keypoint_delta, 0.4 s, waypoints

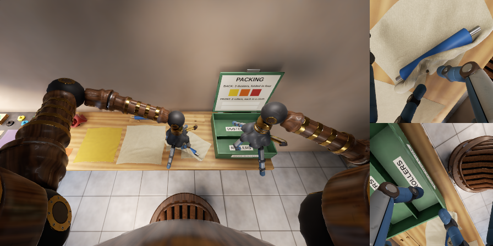R 314 682 309, 0 100 0, -97 0 -26, 49, tips 0 -34 179, 146 0 157, 0 34 179, -143 0 160. L -42 810 372, 0 100 0, 94 0 -35, 38, tips 0 28 179, 143 0 161, 0 -29 179, -144 0 160. Base. Head 0 56. Camera 872, 0 83 56, 100 0 0

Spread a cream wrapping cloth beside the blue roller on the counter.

R500500500496500499505500501t500500500i500500500m500500500r496500496 L499518500493500492511501508t500500499i504500497m500500501r497500497 B500500500
